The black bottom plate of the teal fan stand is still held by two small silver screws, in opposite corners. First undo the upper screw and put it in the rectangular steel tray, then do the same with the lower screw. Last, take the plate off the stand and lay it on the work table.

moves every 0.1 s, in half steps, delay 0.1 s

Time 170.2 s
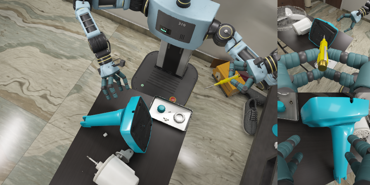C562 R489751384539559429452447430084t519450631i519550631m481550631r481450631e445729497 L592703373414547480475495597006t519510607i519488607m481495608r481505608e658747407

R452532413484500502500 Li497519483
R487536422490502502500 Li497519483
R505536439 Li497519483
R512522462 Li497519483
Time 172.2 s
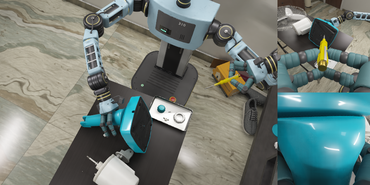C562 R491770351538553424453441435084t519450631i519550631m481550631r481450631e460741469 L592703373414547480475495597006t519510607i519488607m481495608r481505608e658747407

Li497519483
Li497519483
Rr500500501 Li497519483
Li497519483
Rt500505500m500499500r500501500 Li497519483
Rr500499500 Li497519483
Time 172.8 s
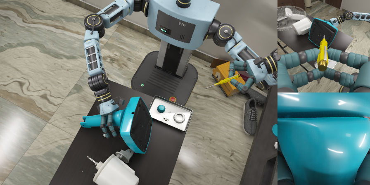C562 R491770350538553424453441435084t519450631i519550631m481550631r481450631e461741468 L592703373414547480475495597006t519510607i519488607m481495608r481505608e658747407

Rt500505500r500499500 Li497519483
Rt500505495r500499500 Li497519483
Rt500505493 Li497519483
Rt500505491 Li497519483
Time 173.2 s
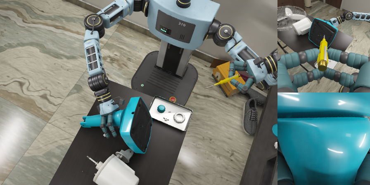C562 R491770350538553424453441435076t519458629i519550631m481550631r481449631e461741468 L592703373414547480475495597006t519510607i519488607m481495608r481505608e658747407

Rt500505492 Li497519483
Rt500505493 Li497519483
Rt500506494 Li497519483
Rt500507494 Li497519483
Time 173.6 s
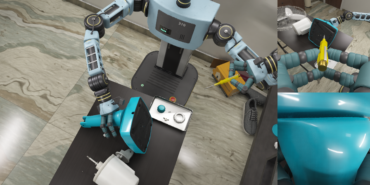C562 R491770350538553424453441435069t519465619i519550631m481550631r481449631e461741468 L592703373414547480475495597006t519510607i519488607m481495608r481505608e658747407

Rt500506494 Li497519483
Rt500505495 Li497519483
Rt500503497 Li497519483
Rt500503497 Li497519483
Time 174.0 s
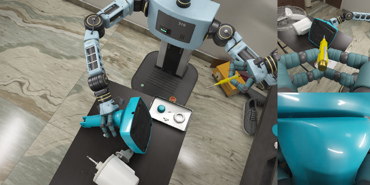C562 R491770350538553424453441435061t519473611i519550631m481550631r481449631e461741468 L592703373414547480475495597006t519510607i519488607m481495608r481505608e658747407

Rt500503498 Li497519483
Rt500503498 Li497519483
Rt500504499 Li497519483
Rt500505500 Li497519483
Rt500505500 Li497519483
Rt500501499i500496500m500495500r500503500 Li497519483
Rt500502498i500488501m500487501r500511501 Li497519483
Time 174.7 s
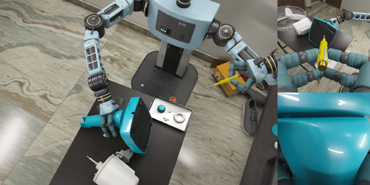C562 R491770350538553424453441435055t519479609i519550631m481550631r481449631e461741468 L592703373414547480475495597006t519510607i519488607m481495608r481505608e658747407

Ri500487501m500487501r500513501 Li497519483
Rt500503498 Li497519483
Rt500504497 Li497519483
Ri500496500m500497500 Li497519483
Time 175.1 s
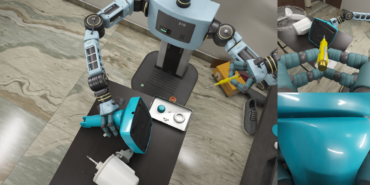C562 R491770350538553424453440435043t519480609i519539632m481538632r481460632e461741468 L592703373414547480475495597006t519510607i519488607m481495608r481505608e658747407

Rt500504497i500496500m500496500r500503500 Li497519483
Ri500495500m500495500r500504500 Li497519483
Rt500503498i500498500m500497500r500503500 Li497519483
Rt500501500i500501500m500501500r500499500 Li497519483
Rt500498500i500504500m500504500r500496500 Li497519483
Rt500496500i500506500m500506500r500494500 Li497519483
Rt500494503i500509501m500509501r500491501 Li497519483
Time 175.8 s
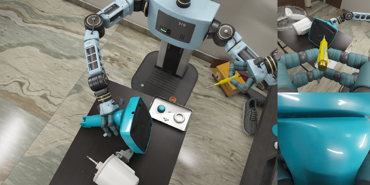C562 R491770350538553424453440435041t519479609i519537632m481536632r481462632e461741468 L592703373414547480475495597006t519510607i519488607m481495608r481505608e658747407

Rt500480516i500514500m500515500r500487500 Li497519483
Rt500482518i500515499m500516499r500486499 Li497519483
Rt500490512i500514498m500515498r500487498 Li497519483
Rt500496504i500510498m500511498r500491497 Li497519483
